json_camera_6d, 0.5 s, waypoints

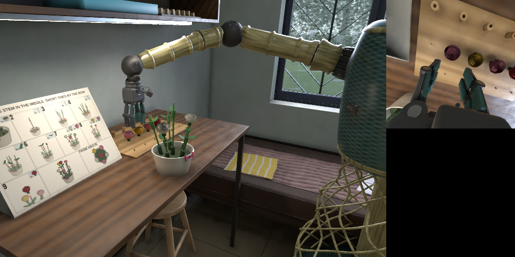R -248 -33 1207, -2 94 33, 48 -28 83, 55. Camera 493, 2 -94 -34
{"arm": {"position": [-0.248, -0.033, 1.207], "rotation": [-0.879, -0.172, 0.445, 0.476, -0.284, 0.832], "gripper": 0.055}}

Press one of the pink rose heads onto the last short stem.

{"arm": {"position": [-0.283, -0.015, 1.225], "rotation": [-0.880, -0.173, 0.443, 0.476, -0.299, 0.827], "gripper": 0.055}}
